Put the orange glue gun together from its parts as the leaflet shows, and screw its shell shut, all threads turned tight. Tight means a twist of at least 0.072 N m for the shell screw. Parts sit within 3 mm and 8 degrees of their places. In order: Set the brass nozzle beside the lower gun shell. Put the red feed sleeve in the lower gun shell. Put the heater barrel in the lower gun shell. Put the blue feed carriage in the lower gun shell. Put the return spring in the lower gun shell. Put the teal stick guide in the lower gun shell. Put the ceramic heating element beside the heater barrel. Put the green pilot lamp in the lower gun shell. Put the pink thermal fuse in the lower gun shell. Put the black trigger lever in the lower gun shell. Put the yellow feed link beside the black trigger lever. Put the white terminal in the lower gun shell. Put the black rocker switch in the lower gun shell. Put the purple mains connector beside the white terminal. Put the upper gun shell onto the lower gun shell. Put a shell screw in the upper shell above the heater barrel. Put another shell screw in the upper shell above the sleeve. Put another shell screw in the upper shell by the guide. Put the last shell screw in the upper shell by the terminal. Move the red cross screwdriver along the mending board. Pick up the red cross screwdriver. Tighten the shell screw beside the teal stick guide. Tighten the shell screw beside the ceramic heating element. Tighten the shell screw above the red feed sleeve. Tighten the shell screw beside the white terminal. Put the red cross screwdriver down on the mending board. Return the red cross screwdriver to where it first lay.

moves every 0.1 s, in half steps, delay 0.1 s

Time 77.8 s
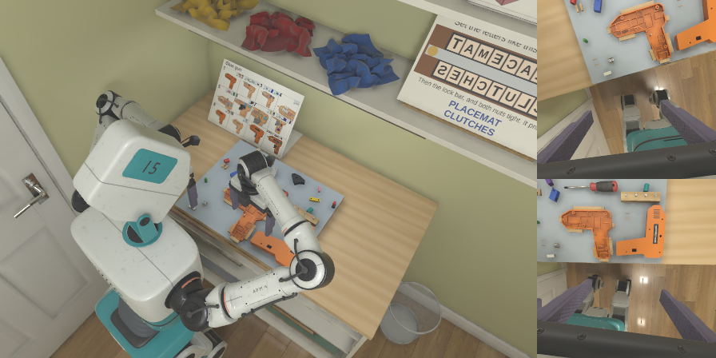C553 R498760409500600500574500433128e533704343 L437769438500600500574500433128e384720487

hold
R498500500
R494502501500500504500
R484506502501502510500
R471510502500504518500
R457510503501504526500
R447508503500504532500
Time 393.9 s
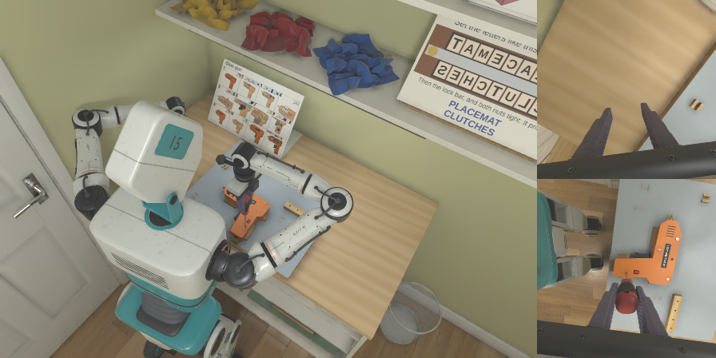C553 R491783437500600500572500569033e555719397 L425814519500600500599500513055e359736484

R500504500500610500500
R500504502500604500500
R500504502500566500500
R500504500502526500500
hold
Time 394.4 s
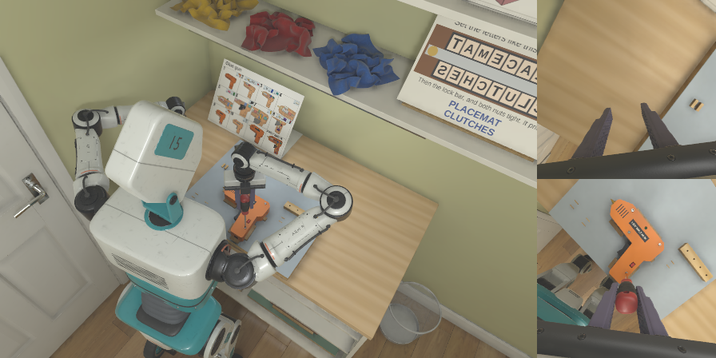C553 R491783436500600500600500508033e555717396 L425814519500600500599500513055e359736484

hold
R500504502500492500500
R500504502500482500500
R500500502500484500500
R504496502502492500500
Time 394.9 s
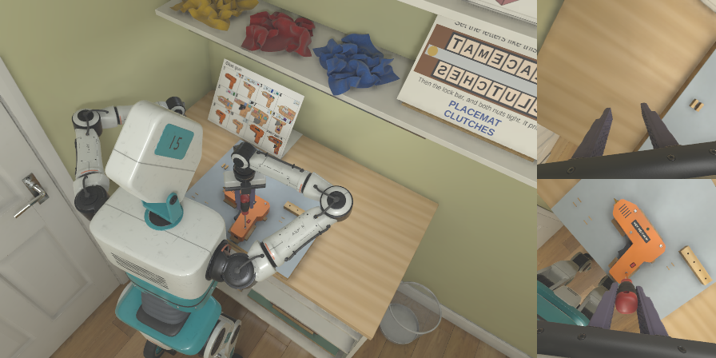C553 R491783437500600500599500517033e555717397 L425814519500600500599500513055e359736484

R517486508504492499500
R536480517506484497500
R572490535513464490500
R595504550520442484500e530520455
R600514557523426481500e533528450
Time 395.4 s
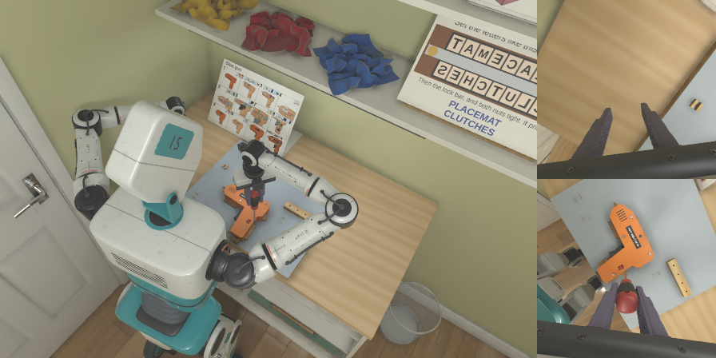C553 R505781443504600509590493543033e560720389 L425814519500600500599500513055e359736484

R596520558523416475500e528530451
R588524557522412467500
R580526556523410461500
R570526555522412454500
R562528550521416448500
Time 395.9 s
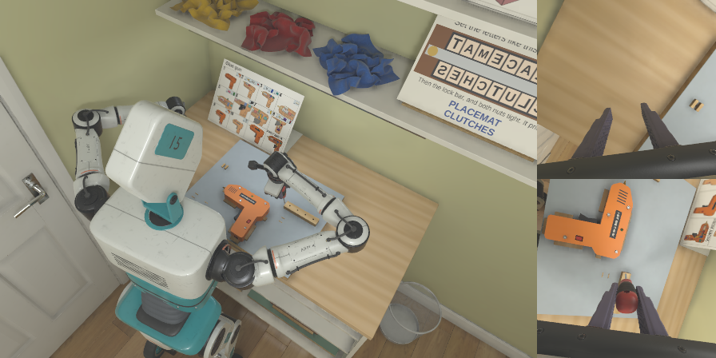C553 R528788459516592537525460588033e566729377 L425814519500600500599500513055e359736484

R555530545519420442500e513528463
R545532540520424438500e513528459
R534530531518436440500e510526467
R526528519517448444500
R517526512516458450500
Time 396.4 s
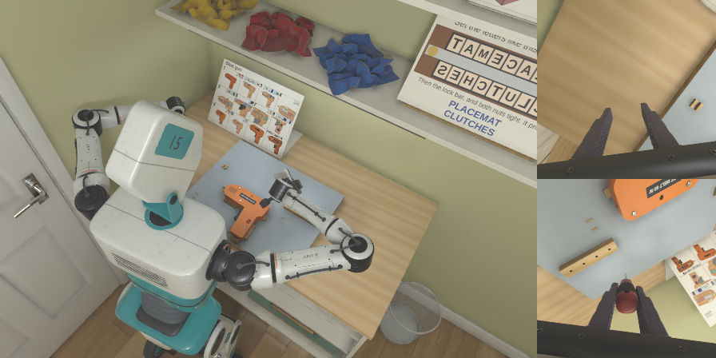C553 R540796468530570565446456572032e569737369 L425814519500600500599500513055e359736484

R510526503516466454500
R503524492515474458500
R498524486515480460500
R495524479517484464500
R489524472516488468500
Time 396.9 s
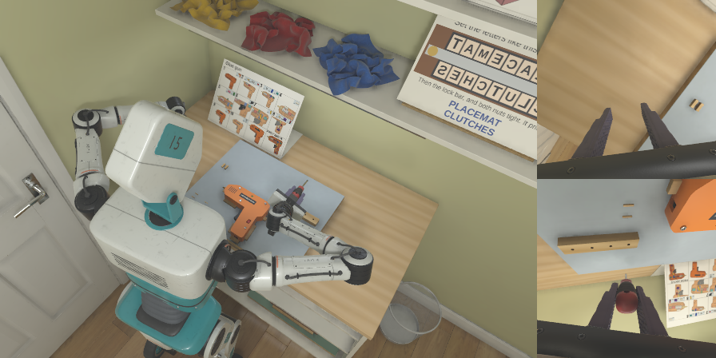C553 R540803466536546581417475550032e570746365 L425814519500600500599500513055e359736484

R484524464516490470500
R477526455516492472500e497552490
R473528442517494474500e494564481
R470530430519496476500e489570478
R462528417517496478500e485568476
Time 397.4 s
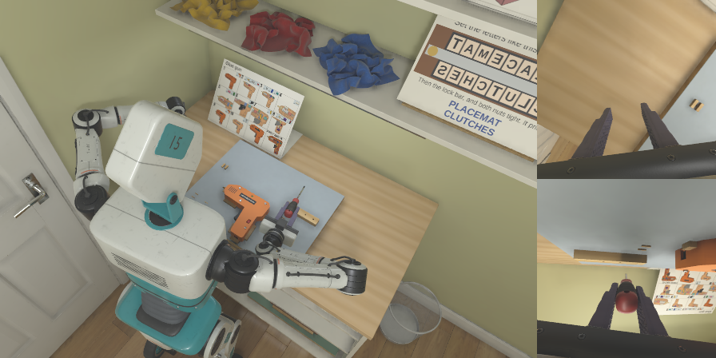C553 R534811451539524589410491542032e568762361 L425814519500600500599500513055e359736484

R457528406517496480500e478570463
R458526400514498484500e473570444
R460526400512498487500e470562436
R469526422509498491500e474544448
R480528449505500493500e478534467
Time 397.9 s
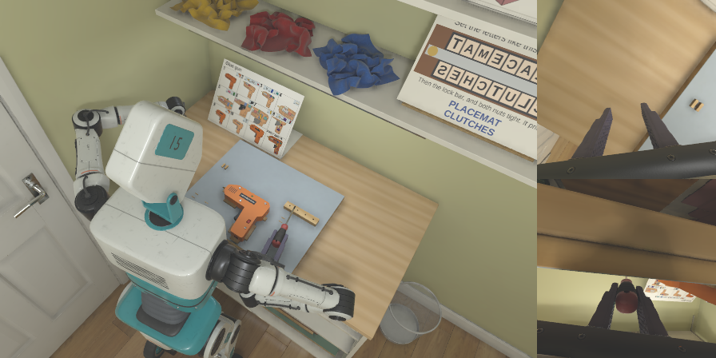C553 R523819426539508592408499540032e561778348 L425814519500600500599500513055e359736484

R491528479502500496500
R497528496
R500520500
R500510500
hold
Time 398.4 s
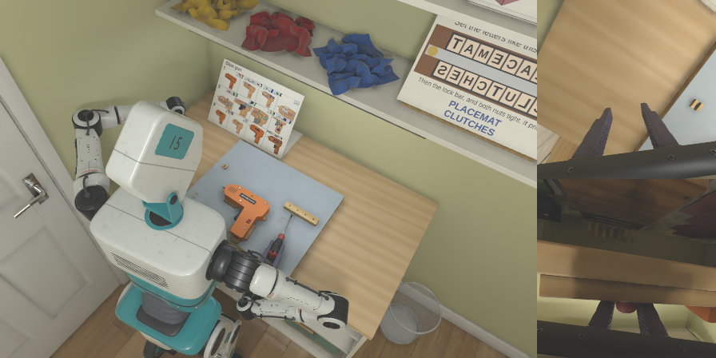C553 R522824423540506592408500540032e559782347 L425814519500600500599500513055e359736484

hold
R500502500500500500514
hold
hold
hold
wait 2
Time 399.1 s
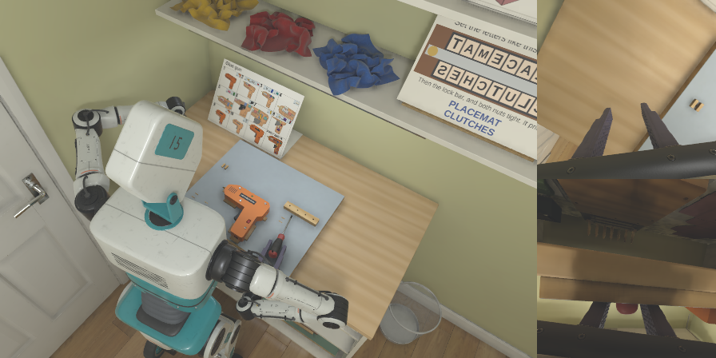C553 R522825423540506592408500540046e559782347 L425814519500600500599500513055e359736484

R500498500
R500494500
R500484500
R500470502
R503460506500500502500
R509456511500500504500
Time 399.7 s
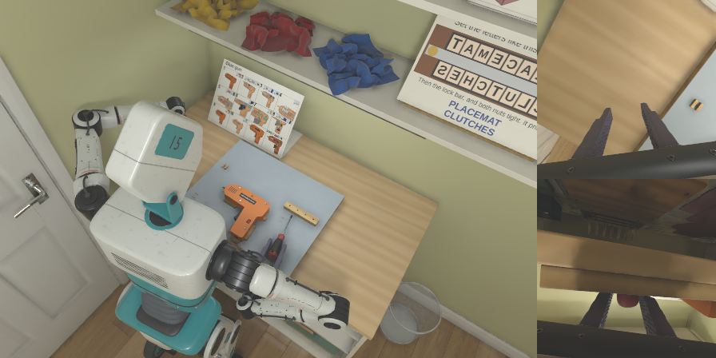C553 R522820424540506592408500540046e560779345 L425814519500600500599500513055e359736484

R524460533500500512504
R546472564503502525500
R564480585503504537500
R572482586504506547500
R575484580503510557500
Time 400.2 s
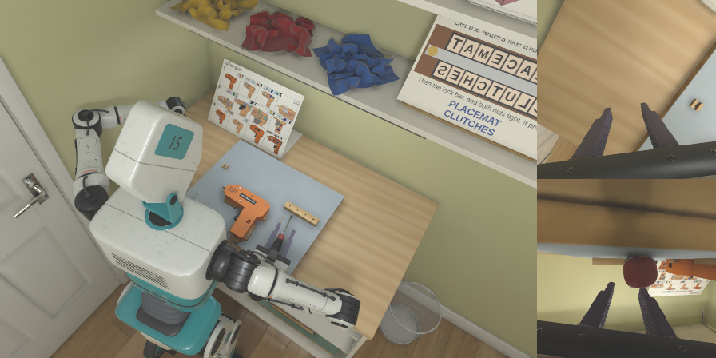C553 R534812438539513591411479541050e565766343 L425814519500600500599500513055e359736484

R574488572504514567500
R569492561503516573500
R563494548503520575500
R554498533501524573500
R544502522499528570500
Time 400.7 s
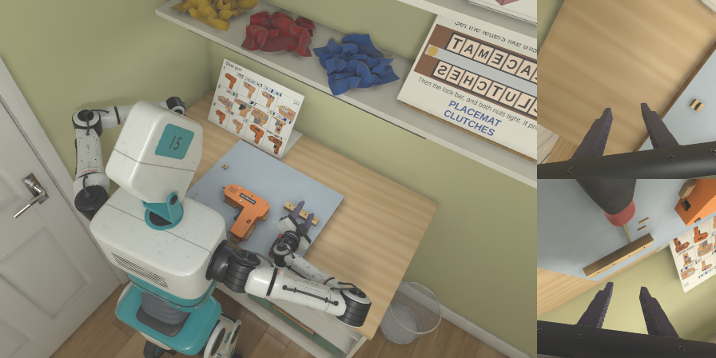C553 R552809455537535586449431550050e567755340 L425814519500600500599500513055e359736484

R537504513498530568500
R528506503496532566500
R523508495494536562500
R515512490492540562500
R506514483490544563500e504486513
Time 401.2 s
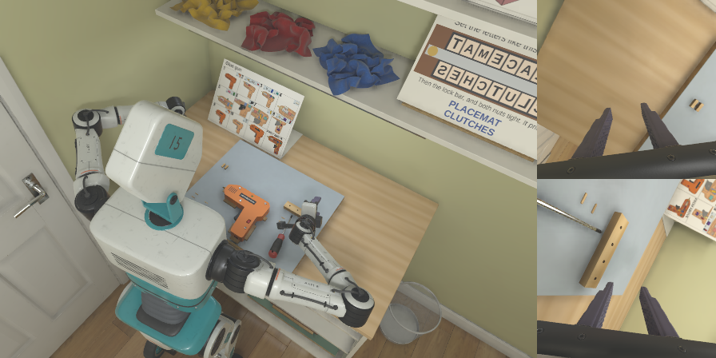C553 R560810457533559574515420558050e567751340 L425814519500600500599500513055e359736484

R497514473488550565500
R491512463484556563500
R478516451478564564500
R465514445476568560500
R451510439473570553500
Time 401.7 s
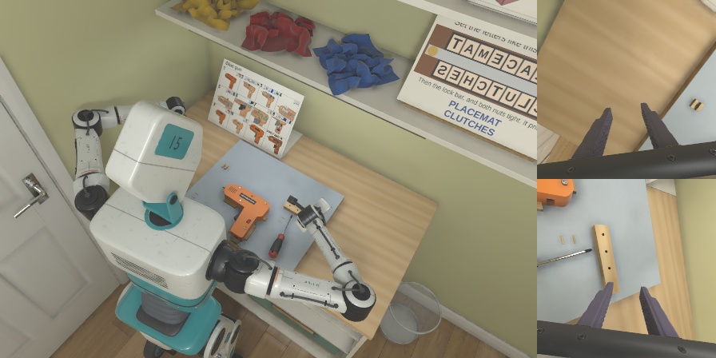C553 R558813447522584549581457539050e568749344 L425814519500600500599500513055e359736484

R442508434470570547500
R432506435469566538500
R421504436470560531500
R413502439471556525500
R410502444473548519500
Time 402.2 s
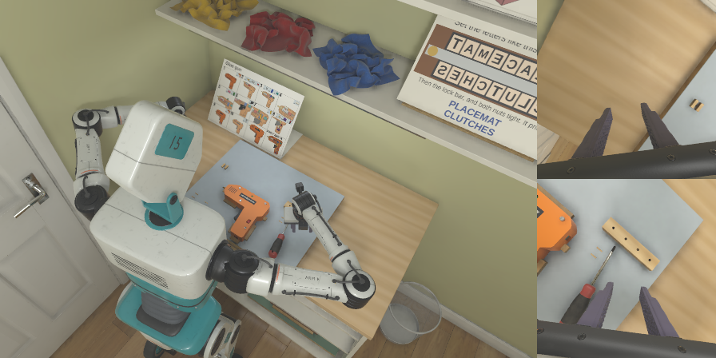C553 R540815430507598516599495486050e569751354 L425814519500600500599500513055e359736484

R411500455478538513500e499506554
R428500467485526508500e498502546
R456502480489514505500
R479502489
R492502497498502502500
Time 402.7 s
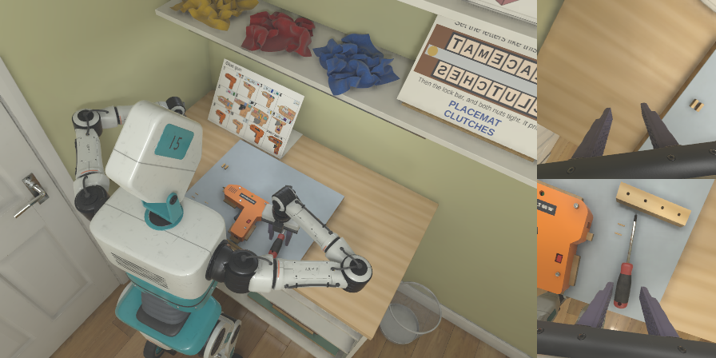C553 R522815421500600500592500461050e569752363 L425814519500600500599500513055e359736484

hold
hold
hold
R500510498500502500500
R498522498
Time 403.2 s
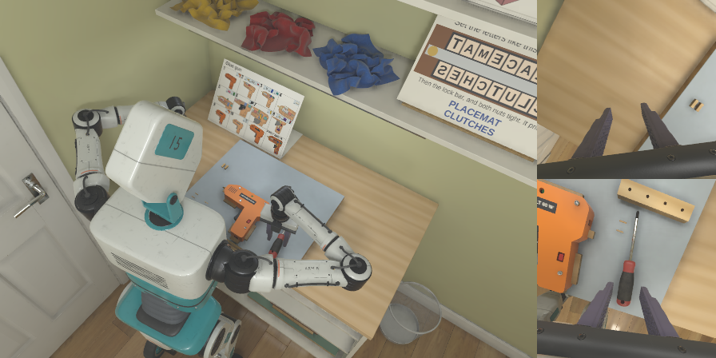C553 R521816421500600500591500460050e569753364 L425814519500600500599500513055e359736484

R498538498
R500548500
R500542500
R500528500
R500512500502500500500
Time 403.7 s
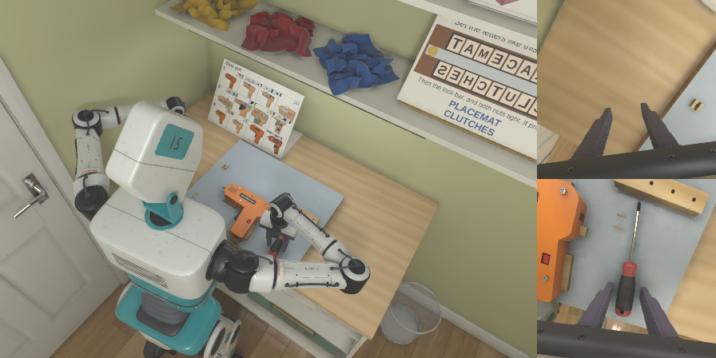C553 R521826421500600499591500459050e569756363 L425814519500600500599500513055e359736484

hold
hold
R500500500500500500472
hold
hold
hold
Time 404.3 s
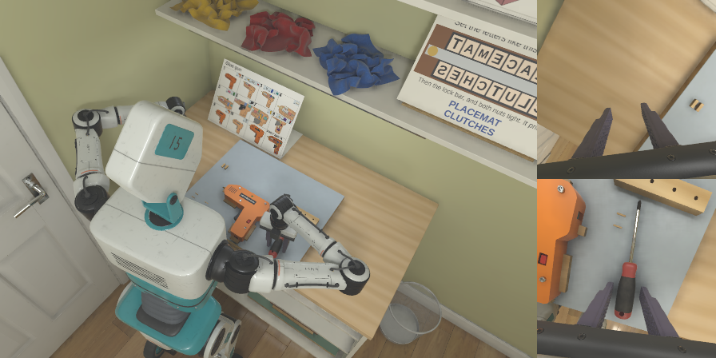C553 R521826421500600500591500459033e569756363 L425814519500600500599500513055e359736484

hold
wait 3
R500488500
R500476500
R500460500
R500450502
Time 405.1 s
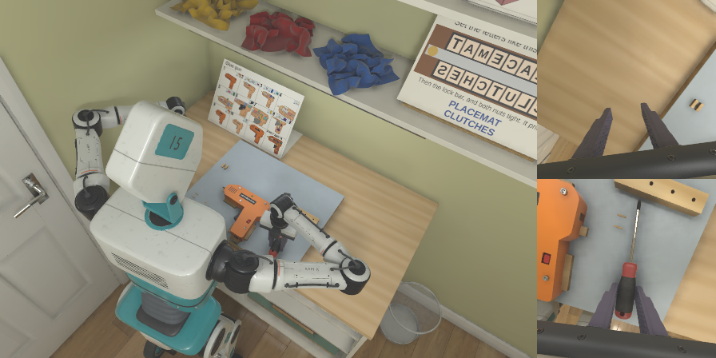C553 R521823421500600500591500459033e569755363 L425814519500600500599500513055e359736484

R501452510500494500500
R499466524500484500500
R501482555500466500500
R503494587500446500500
R503500607500432500500e481502590
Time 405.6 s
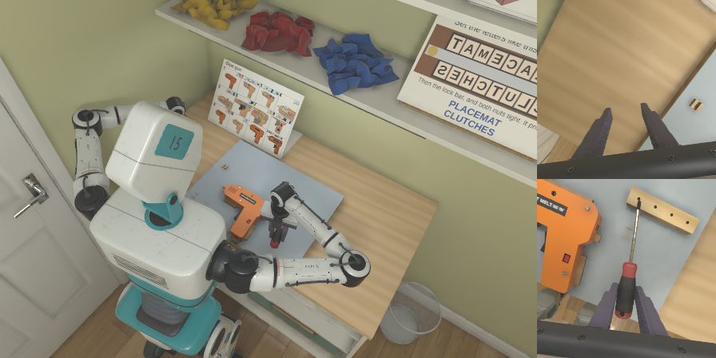C553 R521814429500600500597500477033e568754373 L425814519500600500599500513055e359736484

R501502617502426498500e474498594
R503500621504422499500
R503500621504422499500
R503500621504422500500
R503500619502424500500
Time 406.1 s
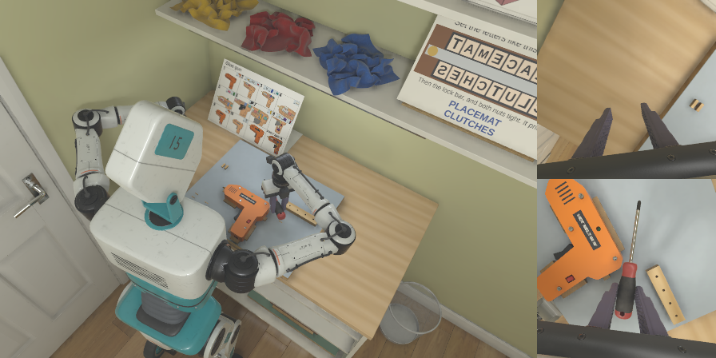C553 R522814461499600499589501546033e558754399 L425814519500600500599500513055e359736484

R503500605504432499500
R501506585504446499500
R503520553504466499500
R503534525504484499500
R503544508e498514500
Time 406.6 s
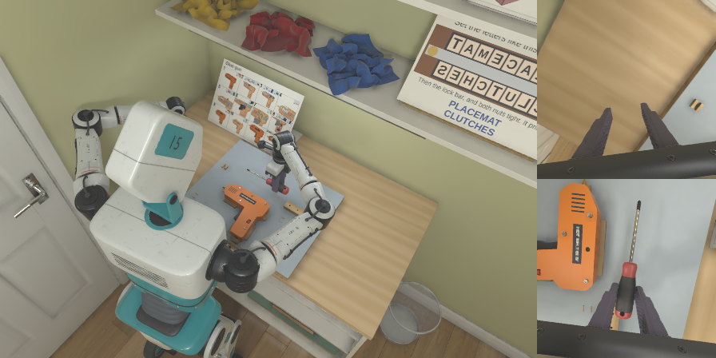C553 R523817482500600499556501583033e548754412 L425814519500600500599500513055e359736484

R500546502e498516500
R498538500e498514500
R500526500500500500500
hold
R500504498
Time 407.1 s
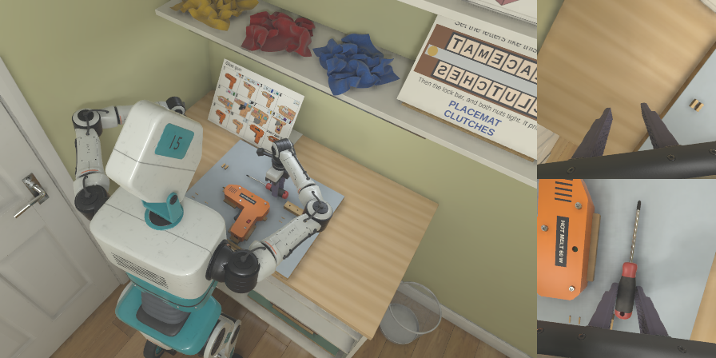C553 R523826483500600500556500583033e548757412 L425814519500600500599500513055e359736484

hold
hold
R500502500500500500518
hold
hold
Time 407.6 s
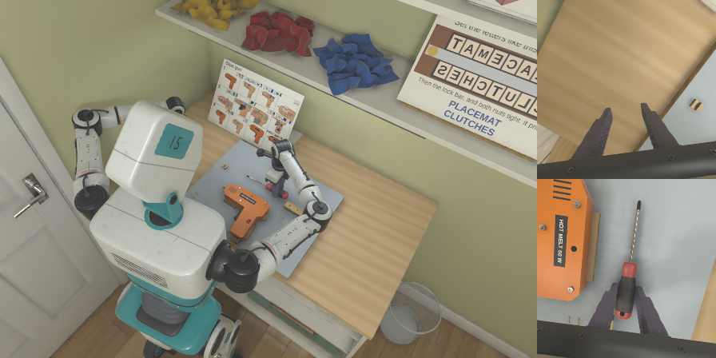C553 R523826483500600500556500583043e548757412 L425814519500600500599500513055e359736484

R500500500
hold
hold
R500494500
R500486500
R500472500
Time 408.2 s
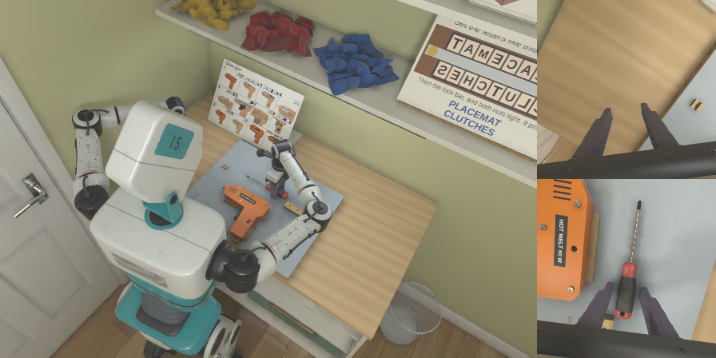C553 R523825483500600500556500583051e548756412 L425814519500600500599500513055e359736484

R500454500
R500444502
R500442500
R500450500
R500464500
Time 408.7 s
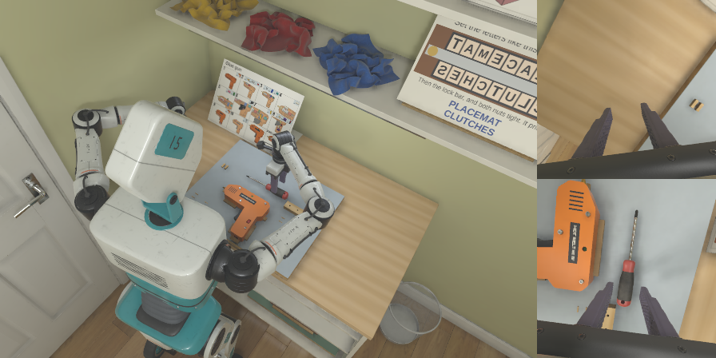C553 R523812483500600501556499583051e549751412 L425814519500600500599500513055e359736484

R500480500
hold
hold
hold
hold
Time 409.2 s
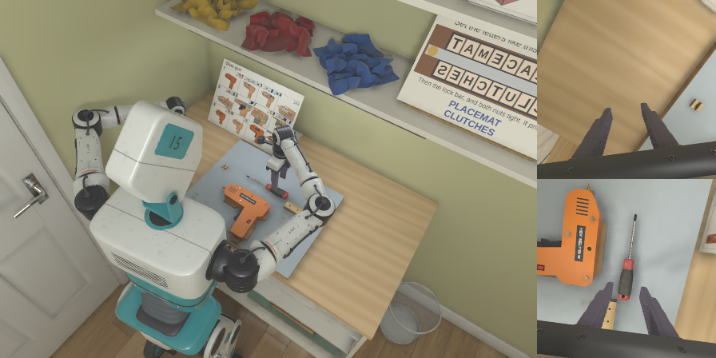C553 R523809483500600500556500583051e549750413 L425814519500600500599500513055e359736484

hold
hold
hold
hold
hold
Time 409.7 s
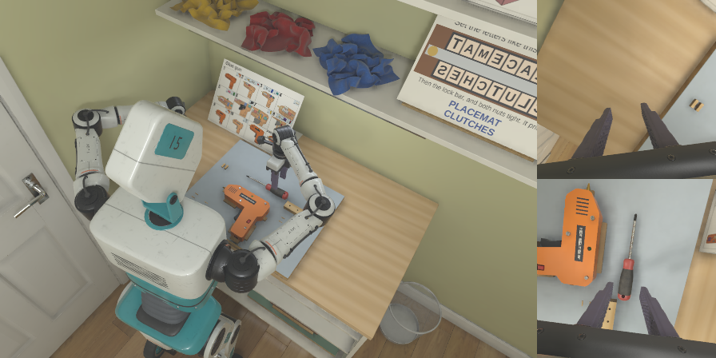C553 R523809483500600500556500583051e549750413 L425814519500600500599500513055e359736484

done
